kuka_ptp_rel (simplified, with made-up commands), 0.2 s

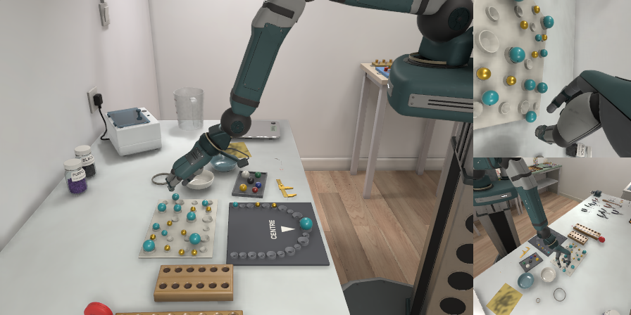R joints -27 69 91 -29 -50, 637 276 56, 52 -25 -82, 43 90 -1, 14, tips 15 26 124, 15 67 125, 7 43 74. Torso joints 769. Camera 172 1036 570, 33 -83 -44, -93 -36 -1

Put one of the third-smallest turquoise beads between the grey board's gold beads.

PTP_REL {A1 0.03, A2 0.05, A3 -0.18, A4 0.13, A5 -0.02}
GRIP(13.6)
